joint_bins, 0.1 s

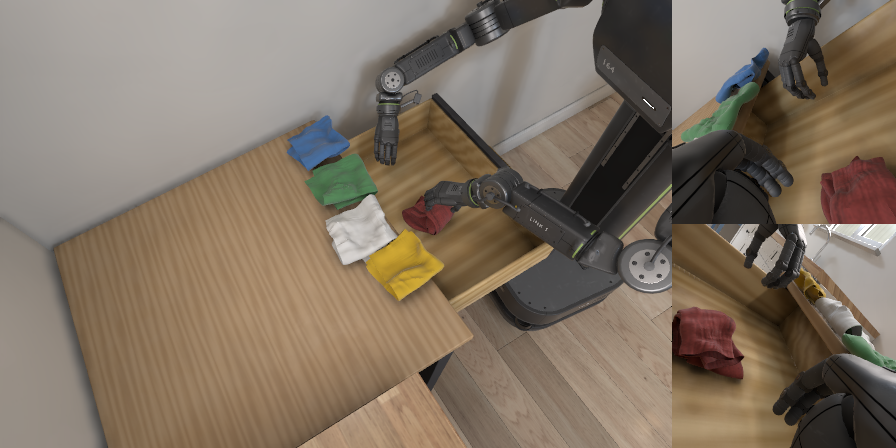R joints 19 42 -24 73 96 -58 -76, 513 -272 760, 12 22 -97, 46 86 24, 29, tips 13 19 105, 18 60 106, 3 60 105, -10 61 102, -23 62 92. L joints 51 25 -81 97 37 -46 25, 478 -50 810, 6 -7 -100, -60 79 -9, 39, tips 12 -14 104, 18 -65 106, 3 -65 105, -11 -65 102, -23 -67 92. Torso joints 734. Base. Camera 873 429 1802, -11 -48 -87, -92 38 -9

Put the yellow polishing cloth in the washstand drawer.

128 128 128 128 128 128 128 92 128 128 128 128 128 128 128 128 128 128 128 128 128 128 128 121 132 134 134 112 127 140 130 128 129 128 128 127 128 128 127 128 128 128 128 128 128 128 128 128 128 128
